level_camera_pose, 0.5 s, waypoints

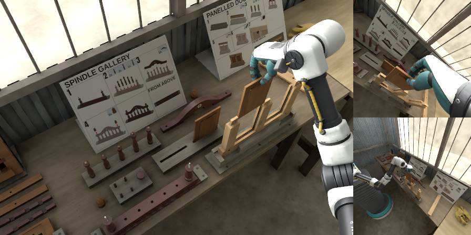R 229 653 592, -1 100 -1, -65 0 76, 2, tips 15 36 125, 24 54 125, 8 52 125, -10 43 56, -22 42 50. Base. Camera 1051, 0 82 58, 100 0 0
R557663398499600499435500576002t500500500i500500500m500500500r500500500l500500500 B500500500

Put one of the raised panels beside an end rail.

R557666398499600499435500576000t499514495i499496499m498490495r500499500l501500500
